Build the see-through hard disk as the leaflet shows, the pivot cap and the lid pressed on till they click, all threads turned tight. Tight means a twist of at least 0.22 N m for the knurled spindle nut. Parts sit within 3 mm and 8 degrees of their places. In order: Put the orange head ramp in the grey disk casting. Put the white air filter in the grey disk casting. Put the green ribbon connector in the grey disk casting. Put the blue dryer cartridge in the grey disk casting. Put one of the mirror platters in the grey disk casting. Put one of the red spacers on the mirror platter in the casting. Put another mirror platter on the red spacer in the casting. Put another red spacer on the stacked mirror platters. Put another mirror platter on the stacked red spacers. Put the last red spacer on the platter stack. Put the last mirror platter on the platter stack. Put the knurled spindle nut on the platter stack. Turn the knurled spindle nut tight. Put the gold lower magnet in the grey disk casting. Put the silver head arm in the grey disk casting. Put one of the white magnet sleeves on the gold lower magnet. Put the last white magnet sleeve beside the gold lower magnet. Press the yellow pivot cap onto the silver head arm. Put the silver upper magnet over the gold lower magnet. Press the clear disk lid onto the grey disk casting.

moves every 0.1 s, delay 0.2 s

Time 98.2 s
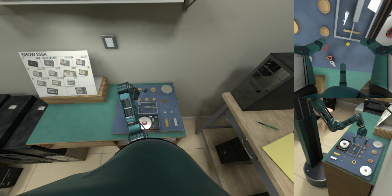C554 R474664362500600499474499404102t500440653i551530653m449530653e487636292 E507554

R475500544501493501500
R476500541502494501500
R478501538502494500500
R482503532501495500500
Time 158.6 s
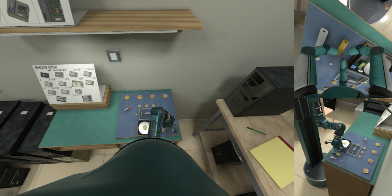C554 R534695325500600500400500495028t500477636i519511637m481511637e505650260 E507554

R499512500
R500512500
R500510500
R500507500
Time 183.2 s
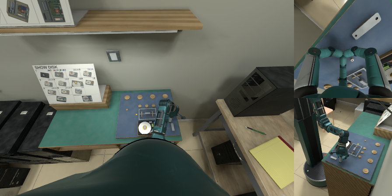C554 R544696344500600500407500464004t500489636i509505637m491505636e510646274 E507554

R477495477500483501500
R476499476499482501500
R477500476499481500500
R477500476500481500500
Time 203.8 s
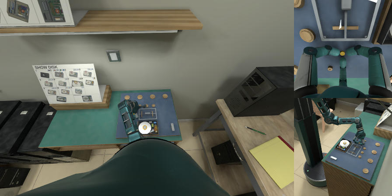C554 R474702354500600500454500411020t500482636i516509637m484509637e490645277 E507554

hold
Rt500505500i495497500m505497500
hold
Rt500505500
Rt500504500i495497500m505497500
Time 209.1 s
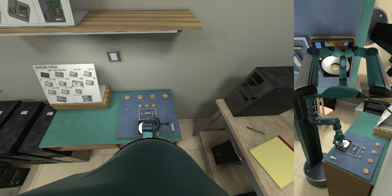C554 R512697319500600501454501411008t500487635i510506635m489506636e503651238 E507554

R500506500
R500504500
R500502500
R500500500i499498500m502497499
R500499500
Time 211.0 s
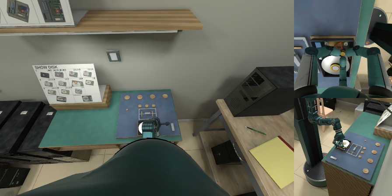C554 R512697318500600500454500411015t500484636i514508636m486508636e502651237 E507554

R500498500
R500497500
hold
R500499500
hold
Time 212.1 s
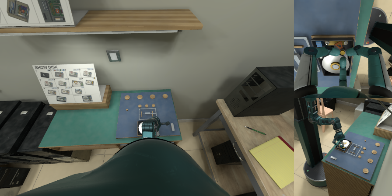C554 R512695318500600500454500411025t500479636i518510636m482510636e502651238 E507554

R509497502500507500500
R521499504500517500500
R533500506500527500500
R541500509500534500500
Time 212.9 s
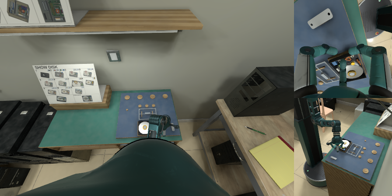C554 R532693322499600500413499450033t500476636i521512636m479512636e504651252 E507554

R528500505500523499500
R520500504500516499500
R513500503500511499500
R507500501499506500500
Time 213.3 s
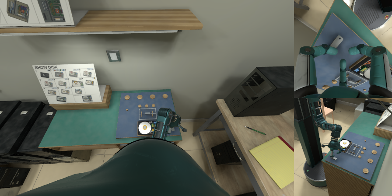C554 R546693325499600500401500487033t500476636i521512636m479512636e508650262 E507554

R503500501499503500500
hold
hold
hold
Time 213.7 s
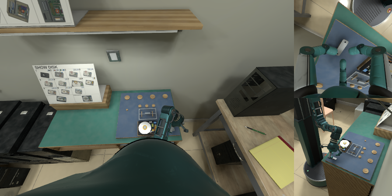C554 R549693325500600500400500495033t500476636i521512636m479512636e509649264 E507554

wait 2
R500502499
R499504499
R499508500
R499512500
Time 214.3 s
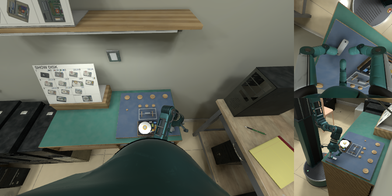C554 R548694325500600500400500495033t500476636i521512636m479512636e509649264 E507554

R500512500
R500510500
R500506500
R500503500
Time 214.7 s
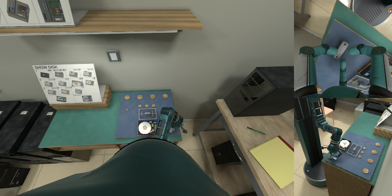C554 R548698325500600499400500495033t500476636i521512636m479512636e509650263 E507554

R500501500
hold
hold
Rt500506500i496498500m504498500
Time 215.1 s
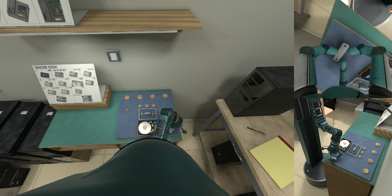C554 R548700325500600500400500495033t500476636i521512636m479512636e509650263 E507554

hold
Ri496498500m504498500
Rt500503500i496498500m504497500
Rt500498500i500500499m505497500
hold
Rt500501499i497498498m502499498
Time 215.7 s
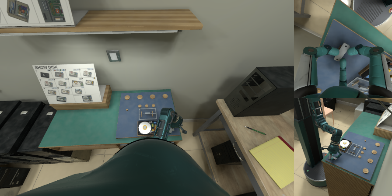C554 R548700325500600500400500495024t500480637i518510637m482510637e509650263 E507554

Rt500503498i496498498m502499497
R500499500
R500497500
R499492500
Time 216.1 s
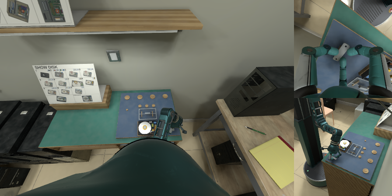C554 R548700325500600500400500495022t500479636i517510636m485509636e509650263 E507554

R496486500t500504498
R486485499
R471490497
R459495496
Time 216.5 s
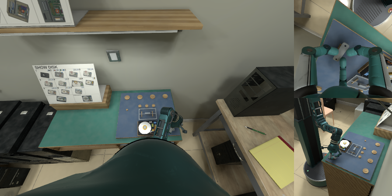C554 R547696325500600500400500495021t500479637i516509635m485509635e508650263 E507554

R453498495
R455499496i499499500m501499500
R460500496
R469500497
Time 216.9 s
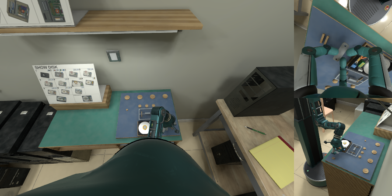C554 R530693323501600500400501495021t500479637i516509635m485509635e504651258 E507554

R477501498m500498500
R486501499m500498499
R493500499m500498499
R497500499m500498499
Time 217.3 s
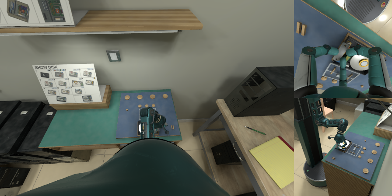C554 R517694322500600500400500495021t500479637i515509636m485509636e502651257 E507554

R499500500m500498500
hold
hold
Rm500498499
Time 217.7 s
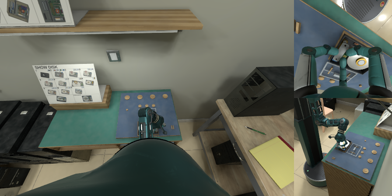C554 R516694322500600500400500495021t500479637i515509636m485509636e502651257 E507554

Rm500498499
Rm500498499
Rm500498500
Rm500498500
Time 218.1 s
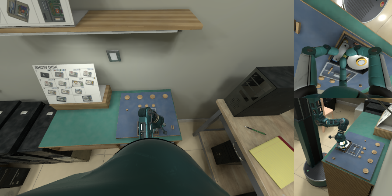C554 R516694322500600500400500495021t500479637i515509636m485509636e502651257 E507554

R500500500500500499500m500498500
R499501500499500496500m500498499
R499503500499500495500m500498499
R499505501499500496500m500498499
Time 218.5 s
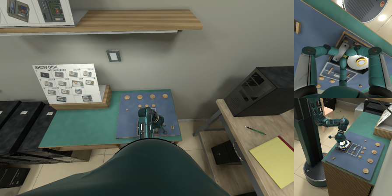C554 R516694322501600499400501495021t500479637i515509636m485509636e502651258 E507554

R500505500m500498500
R500503500m500498500
R500502500m500498500
Rm500498499
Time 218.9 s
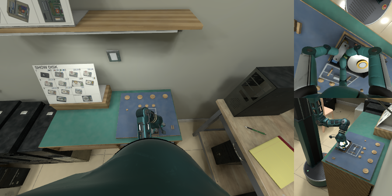C554 R516695322506600498400506495021t500479637i515509636m485509636e501651258 E507554

Rm500498499
Rm500498499
Rm500498500
Rt500502499m500499500
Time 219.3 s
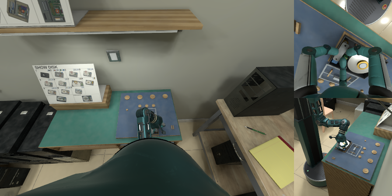C554 R516696322506600498400506495021t500479637i515509636m485509636e501651258 E507554

Rt500499500i499500500
Ri501501500m499501500
Rt500498500i502501500m498501500
Rt500498500i504502500m495503500
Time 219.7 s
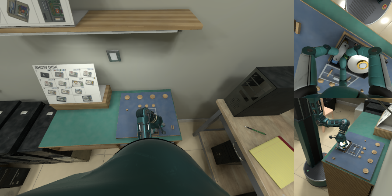C554 R516696322506600498400506495021t500478637i515509636m485509636e501651258 E507554

Ri504502501
hold
hold
hold
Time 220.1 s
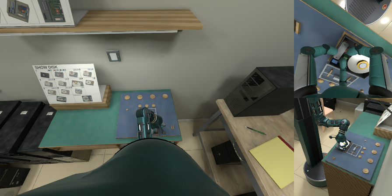C554 R516696322506600498400506495029t500476637i519511636m481511636e501651258 E507554

Rt500501500m500500501
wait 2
R499498502499498500500
R498496506499497500500
R494492514500494501500
R490488522500490501500
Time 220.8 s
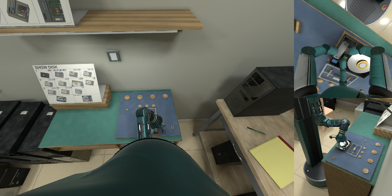C554 R516695323506600497400506493029t500477637i520511636m480512637e501651259 E507554

R487488529500486502500
R486491534500485502500
R485495534501485502500
R485498534501485502500
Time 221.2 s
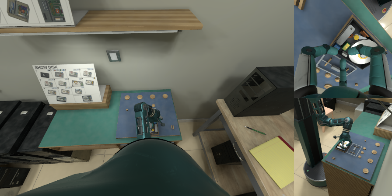C554 R511691335504600498403503475029t500477637i520511636m480512637e500649268 E507554

R487500531501485502500
R488501528501487502500
R490502523501489502500
R492503518501492501500
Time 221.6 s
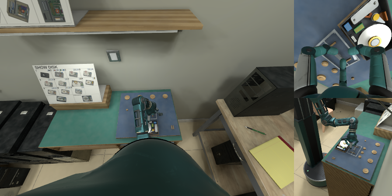C554 R505691348501600499411501455029t500477637i520511636m480512637e498646277 E507554

R494504513501494501500
R496503509501496501500
R498502504
R500501502500499500500
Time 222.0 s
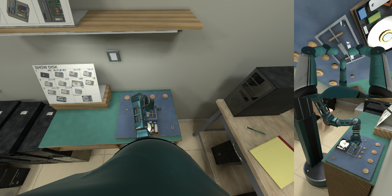C554 R502692354500600500415500447029t500477637i520511636m480512637e497644280 E507554

hold
R500500500
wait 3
R500502500
R500505500
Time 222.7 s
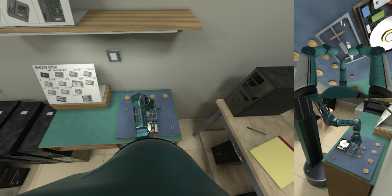C554 R502692355500600500416500446029t500477637i520511636m480512637e497644281 E507554

R500510500
R499513500
R499514500
R500511500
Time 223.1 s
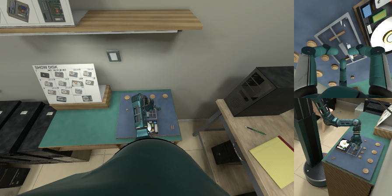C554 R502695355500600500416500446029t500477637i520511636m480512637e497644281 E507554

R500507500
R500504500
hold
hold
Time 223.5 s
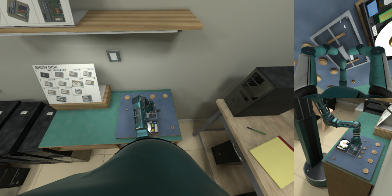C554 R502699355500600500416500446029t500477637i520511636m480512637e497644280 E507554

hold
Rt500506500i495497500m505497500
Rt500511500i491495500m509495500
Rt500502498i497498498m503498498
Rt500500498i497498497m503498497
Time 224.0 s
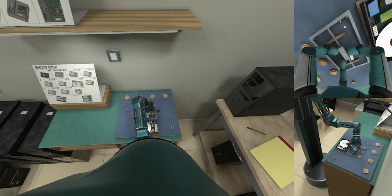C554 R502700355500600500416500446021t500482637i517510637m484509637e497644280 E507554

R500499500t500500497m501499497
R500496500t500501499
R500490498
R501484495i498499499
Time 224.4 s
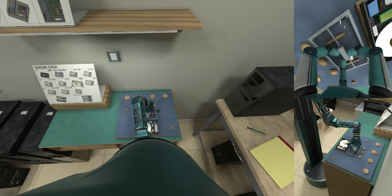C554 R502699355500600500416500446020t500482635i516509636m485509636e497644280 E507554

R501483485
R501487472
R501492461
R501496457500500500500
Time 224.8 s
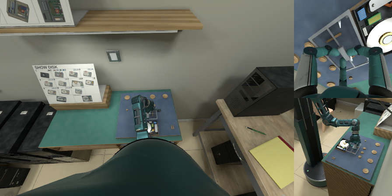C554 R502693348500600500416500446020t500482635i516509636m485509635e498646274 E507554

R501499459
R501501464
R501501471
R501500480m501500499
